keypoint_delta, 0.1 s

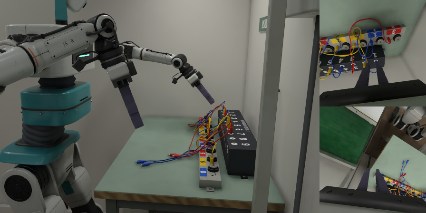R -60 221 778, 33 94 8, -22 0 97, 22. L 264 311 1485, 64 77 -7, 12 -1 99, 22. Base. Camera 1251, 0 22 97, 100 -1 0

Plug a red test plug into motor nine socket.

R500500500 L469467469473519504472520505 B500500500
